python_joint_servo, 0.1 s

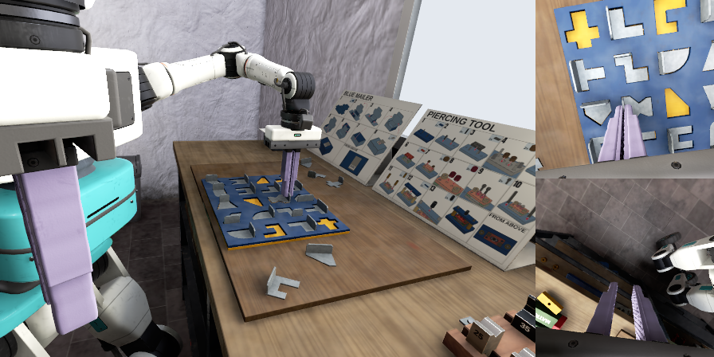R joints 112 65 -78 122 116 -111 8, 330 -275 181, 0 0 -100, -82 57 0, 24. L joints 118 56 -118 108 -77 81 -13, 437 284 46, 0 0 -100, -86 -50 0, 1. Torso joints 290. Base. Camera 492 -420 350, -14 92 -36, 98 18 8
right.servo_j([1.947, 1.132, -1.358, 2.129, 2.020, -1.938, 0.133])
right.gripper.move(0.024)
left.servo_j([2.061, 0.982, -2.059, 1.887, -1.341, 1.420, -0.222])
left.gripper.move(0.001)
torso.move(0.290)
base.move(0.000, 0.000, 0.000)

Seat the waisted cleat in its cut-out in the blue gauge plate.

left.servo_j([2.050, 0.984, -2.062, 1.890, -1.351, 1.409, -0.219])
left.gripper.move(0.000)
